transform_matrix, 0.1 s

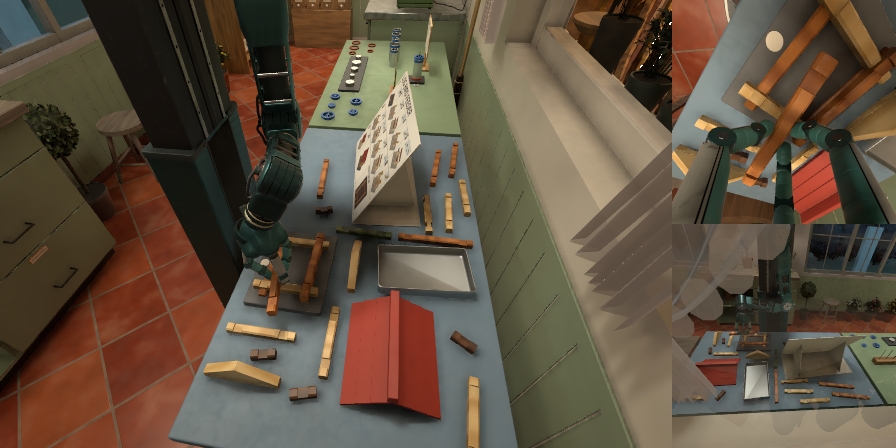R 101 -205 88, 15 -3 -99, 97 18 15, 20, tips 0 -22 153, 14 8 152, -15 9 151. Base. Camera 309 -601 666, -14 69 -71, 99 17 -3
matrix: -0.178 0.972 0.154 0.101 0.982 0.185 -0.028 -0.205 -0.056 0.147 -0.988 0.088; gripper: 0.020; thumb: 0.000 -0.022 0.153; index: 0.014 0.008 0.152; middle: -0.015 0.009 0.151
base: 0.000 0.000 0.000

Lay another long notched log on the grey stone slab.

matrix: -0.023 0.992 0.122 0.077 1.000 0.025 -0.013 -0.159 -0.016 0.122 -0.992 0.077; gripper: 0.006; thumb: 0.000 -0.015 0.151; index: 0.013 0.004 0.151; middle: -0.014 0.004 0.150
